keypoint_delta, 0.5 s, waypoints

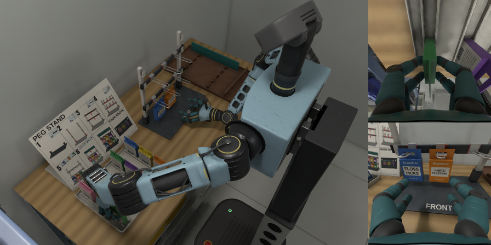R 15 1147 1022, -88 22 43, 44 1 90, 76, tips 18 -46 131, 19 46 131, -19 46 131, -19 -46 131. L -257 1157 502, 21 97 -16, 59 0 81, 17, tips 19 17 131, 19 -17 131, -19 -16 131, -19 18 131. Base. Camera 2015, 0 77 63, 100 0 0

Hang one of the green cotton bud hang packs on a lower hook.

R507449380519498379431499407t500500500i500500500m500500500r500500500 L511375516491500488508500513t500494498i500509497m500510496r500490497
